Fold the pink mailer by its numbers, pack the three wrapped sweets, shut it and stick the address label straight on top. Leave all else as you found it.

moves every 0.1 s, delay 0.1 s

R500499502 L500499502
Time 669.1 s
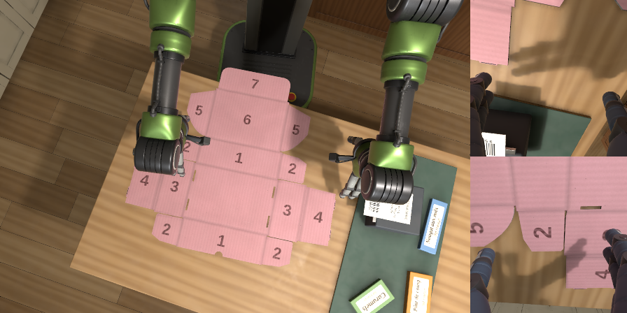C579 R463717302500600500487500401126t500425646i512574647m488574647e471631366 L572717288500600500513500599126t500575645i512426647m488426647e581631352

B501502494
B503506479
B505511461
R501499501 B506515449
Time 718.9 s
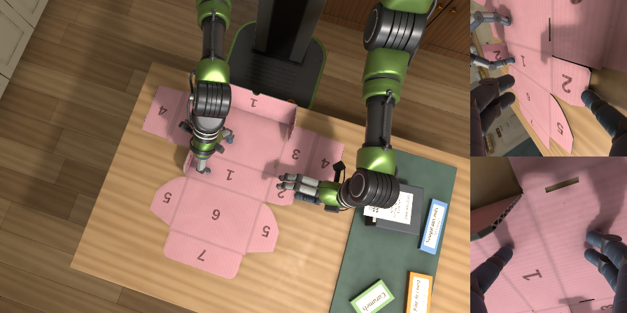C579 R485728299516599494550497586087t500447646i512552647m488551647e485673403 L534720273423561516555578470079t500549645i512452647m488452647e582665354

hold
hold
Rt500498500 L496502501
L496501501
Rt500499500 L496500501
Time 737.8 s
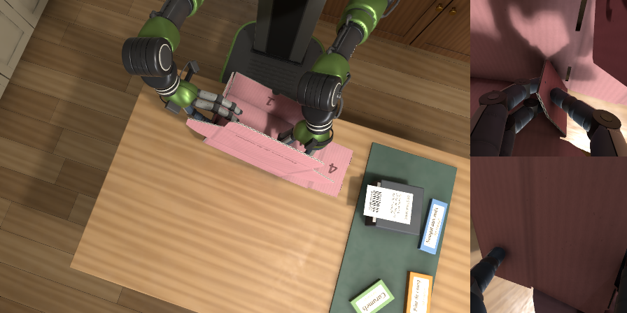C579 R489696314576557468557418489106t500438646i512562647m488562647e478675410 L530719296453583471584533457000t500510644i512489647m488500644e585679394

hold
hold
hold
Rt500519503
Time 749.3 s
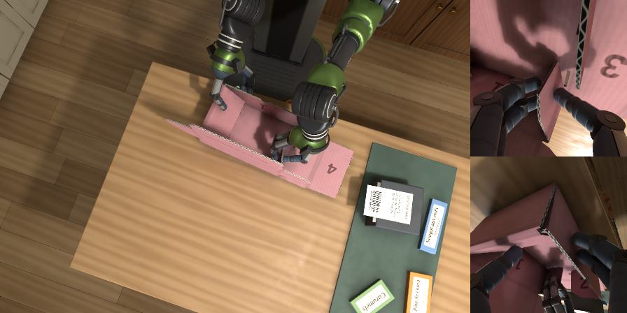C579 R498715335515586452575522563061t500460645i512536647m488541647e480677456 L529721296456588482585534459017t500517645i512481648m488485646e581678387

hold
hold
Lt500502500
hold
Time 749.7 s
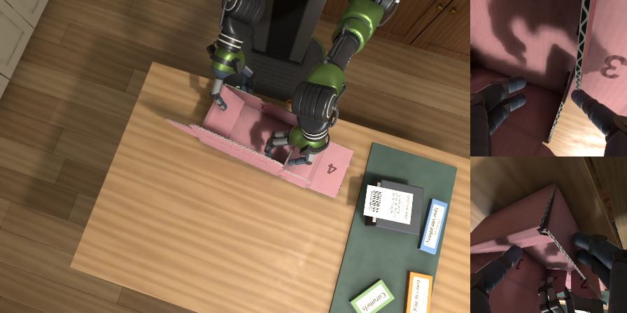C579 R498715335515586452575522563061t500460645i512536647m488541647e480677456 L529721296456588482585534459055t500537646i512464647m488465646e581678387

hold
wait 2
L501491500
L502479500
L498467502501501500500
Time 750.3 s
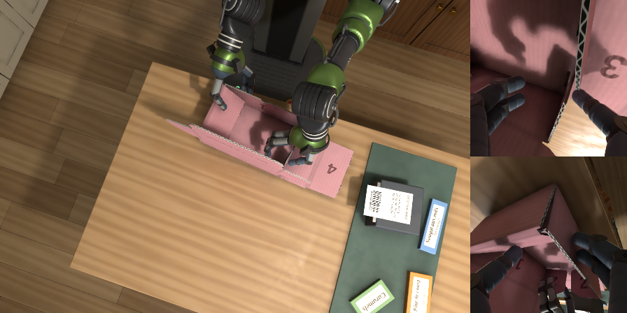C579 R498715335515586452575522563061t500460645i512536647m488541647e480677456 L529719296456588482585534459056t500537646i512464647m488464646e581677387

L491460505502503501500
L478459511504505502500
L465463517507507502500
L454471522509508502500
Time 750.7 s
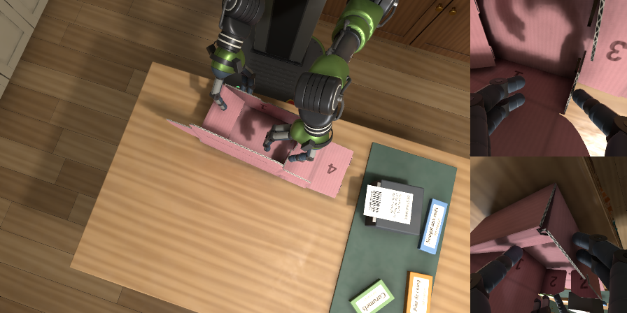C579 R498715335515586452575522563061t500460645i512536647m488540647e480677456 L524705298454588486582537457056t500537646i512464647m488464646e578676383

L448478524509507501500
L445488524509505499500
L444496523508502496500
L444506522506500493500
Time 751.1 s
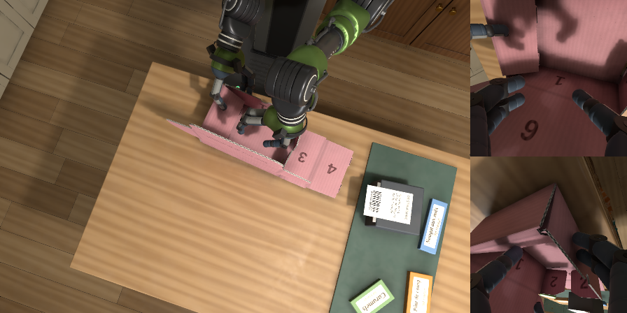C579 R498715335515586452575522563061t500460645i512536647m488540647e480677456 L506699307453588500579541455056t500537646i512464647m488464646e567672376

L444514520505499490500
L453521517503499491500
L467527512502500494500
L482530508
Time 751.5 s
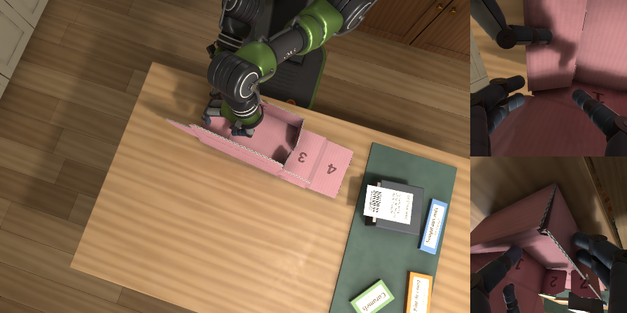C579 R498715335515586452575522563061t500460645i512536647m488540647e480677456 L487704313464593504584535458056t500537646i512464647m488464646e555667373

L492530504500500499500
L497527503
L499524502
L500517501
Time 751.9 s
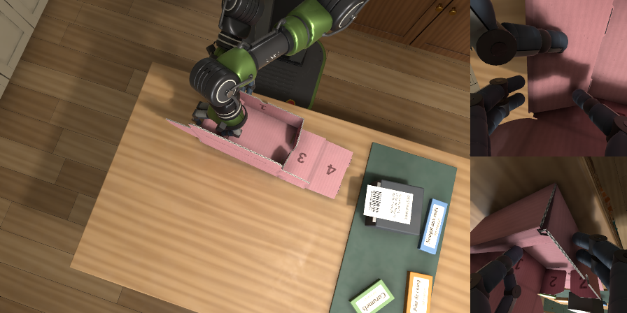C579 R498715335515586452575522563060t500460645i512536647m488540647e480677456 L483715315465594505584533458056t500537646i512464647m488464646e554667374

L500509501
Rt500497500i500505500m500501500
hold
hold
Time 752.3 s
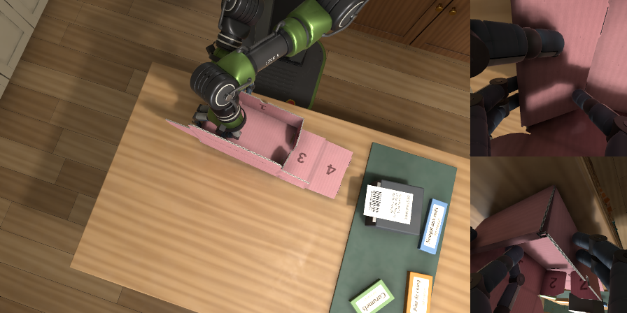C579 R497715335515587452575521562062t500460646i512537647m488540647e481677456 L483718315465594505584533458056t500537645i512464647m488464646e554667374

hold
L500504501t500495500i500505500m500505500
Rm500499500 L500508501
L499510501t500495500i500505500
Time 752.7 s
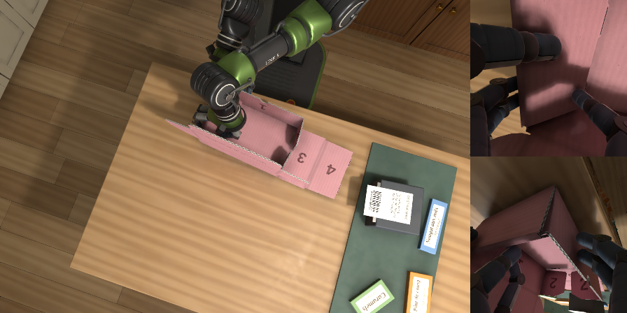C579 R497715335515587452575521562065t500458646i512540647m488541647e481677456 L483719315465594505584533458052t500535645i512466647m488466646e555667374

L499511501t500495500i500505500m500505500
L498510502t500501500i500505500m500505500
L497510502i500505500m500505500
R499498501 L496509503i500505500m500505500
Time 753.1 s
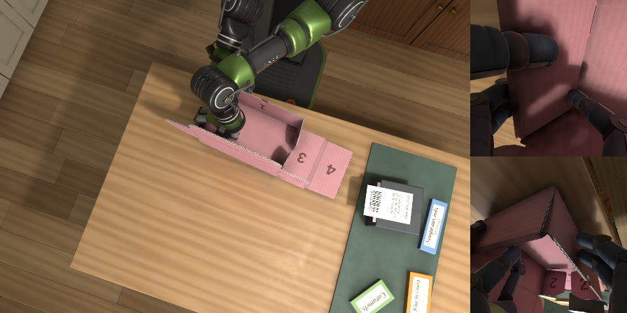C579 R497715335515587452575521562065t500458646i512540647m488541647e481677456 L482723315465594505584533458043t500532645i512471647m488471646e554667374

R497496502m500498500 L495507503i500505500m500505500
R496494503 L495504503i500505500m500505500
R496493503 L495502503i500505500m500505500
R496493503 Li500505500m500505500
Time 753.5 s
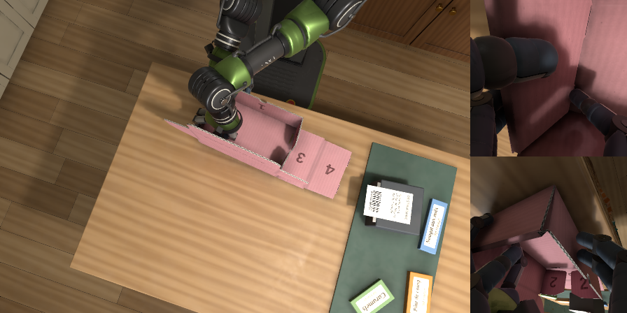C579 R496714335515587452575521562065t500458646i512540647m488541647e481677456 L481725316465594505584533458041t500534645i512476647m488475647e553667374

R496493503 Li500505500m500505500
R497493503m500498500 L500500501i500506500m500505500
R497493503 Lt500495499i500504499m500503499
Lt500484496i500510496m500510496
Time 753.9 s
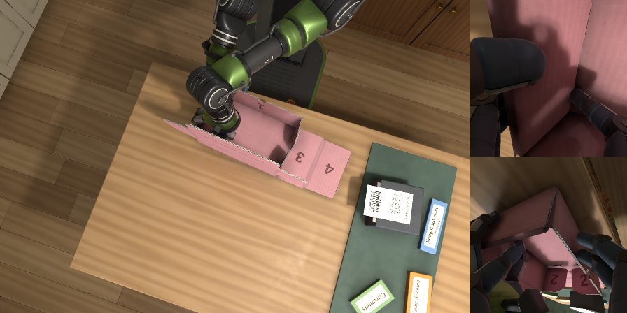C579 R494712336515587452575521562065t500458646i512540647m488541647e481677458 L480725316465594505584533458037t500534645i512480647m488480647e553666374

Lt500475492i500516493m500516493
Lt500476492i500518492m500518493
Lt500480494i500519493m500518494
Lt500484495m500518494
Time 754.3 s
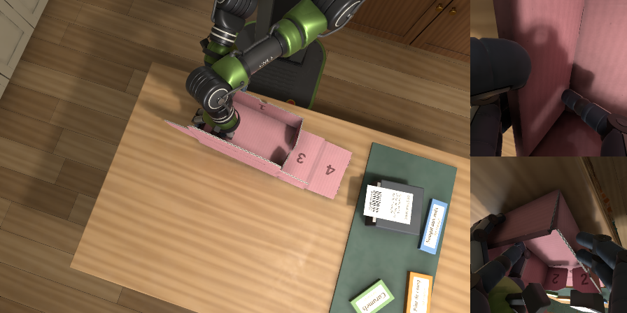C579 R494711336515587452575521562065t500458646i512540647m488541647e481677458 L480726316465594505584533458017t500521642i512487644m488486644e553666374

Lt500486495i500517494
R500500501500501500500 Lt500486495i500516494m500515494
Lm500513495
R498500501 L500499500t500487496i500514495
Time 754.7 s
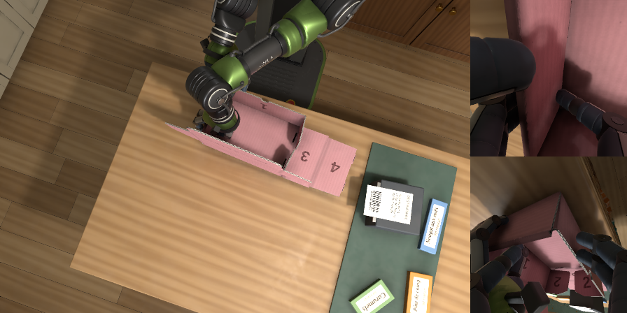C579 R494711336515586452575522563064t500459646i512540647m488541647e481677458 L479726316465594505584534458005t500515641i512493643m488493643e553666374

R491500501500499501500 L495499500500498500500t500486495m500513495
R485500501500497501500 L489499499500496500500i500515494
R481500501500496500500 L485500499500495501500t500485494m500514495
R480499501500495500500 L484500499500495501500t500484494
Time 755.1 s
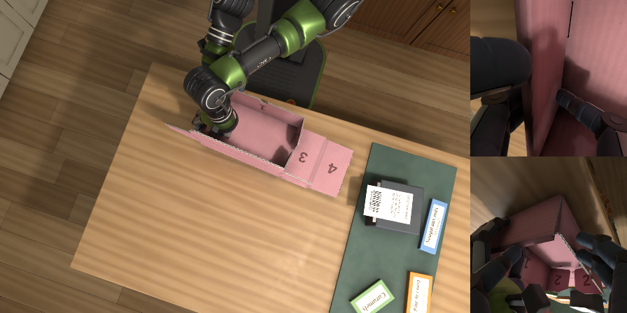C579 R491711336516587453573522564065t500458646i512540647m488541647e482677459 L477725316465594504586533461004t500516642i512495644m488494644e550664373

R480499501500495500500 L484500499500496500500
R482499501500496500500 L485500500500496500500
R488499501 Lt500482493i500515493m500513494
hold
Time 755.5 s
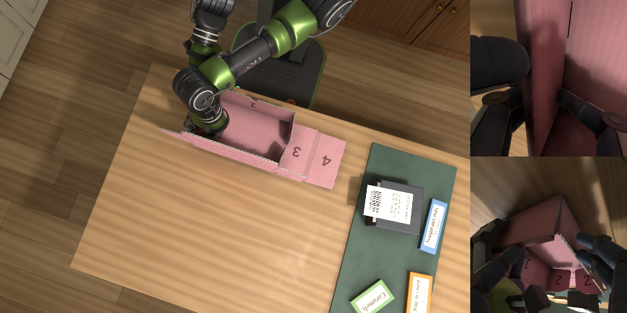C579 R484711337518587454570521568065t500458646i512541647m488541647e485676460 L472725315465594502587533465004t500516643i512495644m488495644e546662371

hold
L501500501
hold
Rm500498499
hold
R502500501
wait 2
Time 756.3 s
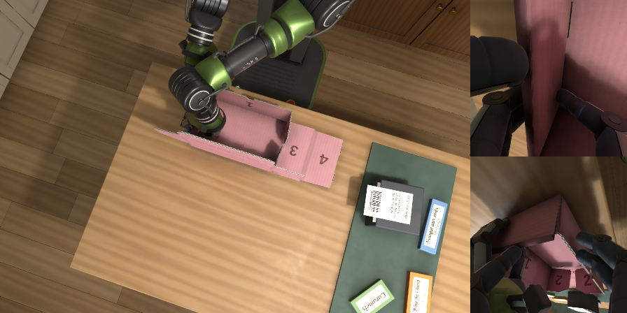C579 R483711337519587454570521568065t500458646i512541647m488540646e486676460 L471725315465594501588534466004t500516643i512495645m488495645e545661371

hold
R501503500m500499501
R502506499500499500500
R502508498m500500501 Lm500514493
R503510498500498500500
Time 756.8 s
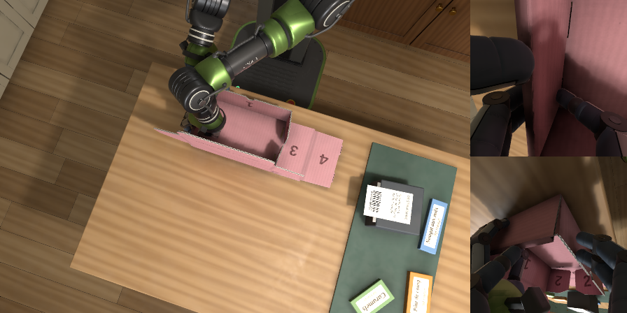C579 R483712337519586453569522569065t500458645i512541647m488540647e486676461 L471725315465594501588534466004t500516643i512495645m488495645e545661371

R503512497
R504514497
R504514497t500501501
hold
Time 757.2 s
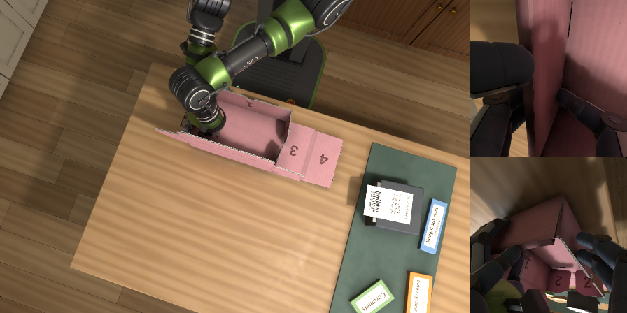C579 R483713336518585451569525568066t500457644i512541647m488541647e485676461 L471725315465594501588534466004t500516643i512495645m488495644e545661370

Rt500502502
hold
hold
Rt500503502m500498500 Lt500491497i500508497m500507497
Lt500501500i500501500m500501500
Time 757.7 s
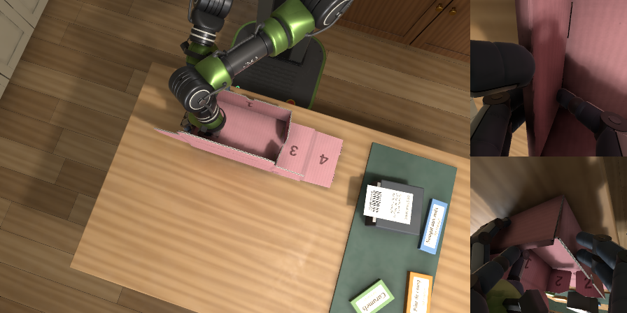C579 R483713336517585450569526568067t500457645i512541647m488541647e485676462 L471725315465594501588534466004t500516643i512495645m488495644e545661370

Lt500501500i500499500m500499500
Rt500504502 Lt500502500i500497500m500497500
Lt500503500i500496500m500496500
Lt500508501i500487501m500487501
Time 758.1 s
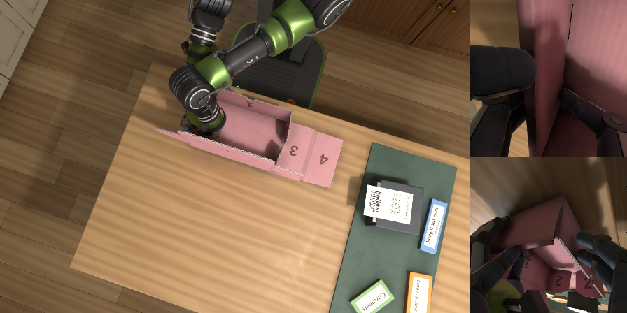C579 R483713336517585450569526568068t500455646i512541647m488541647e485676461 L471725316465594501588534466010t500520644i512493645m488493645e545661371

Rt500507501 Lt500513501i500483501m500483501
Rt500509501 Lt500514501i500485501m500485501
Lt500506501
Rt500510501 Lt500499501m500495501
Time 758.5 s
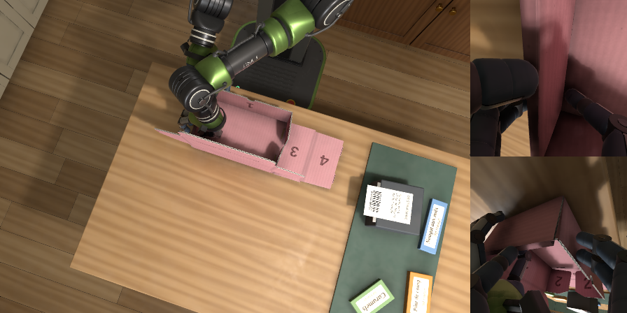C579 R483713336517585450568526568069t500454646i512541647m488541647e485676461 L471725316465594501588534466035t500531645i512479646m488479646e545661371

Rt500511500m500498499 Lt500494500i500498500
Rt500512500 Lt500495500
hold
Rt500513500
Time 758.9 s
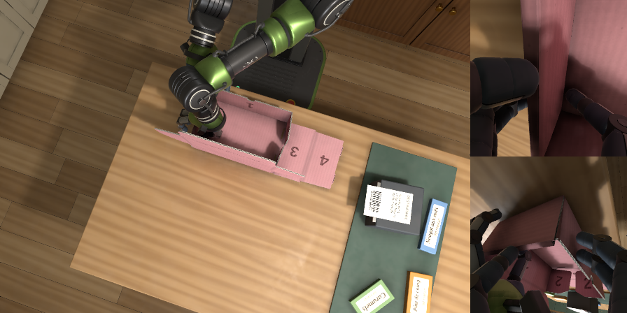C579 R483713336517585450568526568068t500455646i512541647m488541646e485676461 L471725315465594501588534466036t500528645i512474646m488474647e545661371

hold
Rt500513499
Rt500514499
Rm500497500
Rt500515500
Rm500497501
Rt500515500 L502501499
Rt500516500m500496501
hold
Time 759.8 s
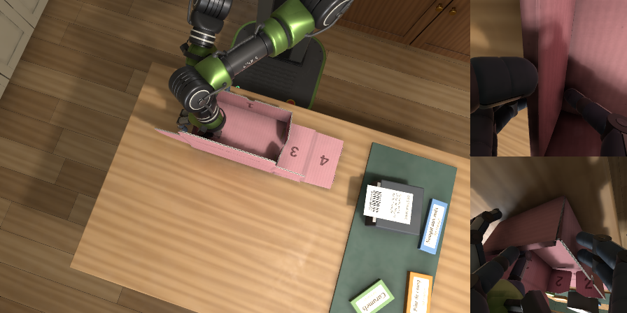C579 R483713336517585450568526568068t500456645i512541647m488542647e485676461 L471725315465594501588534466036t500527645i512474646m488474647e545661371

Rt500517499 L502500500
hold
Rt500518499m500495500
Rt500515500i500503500m500498500 L501497499t500504500i500495500m500495500
L500485497500499500500
Rm500498499 L500470495500498500500
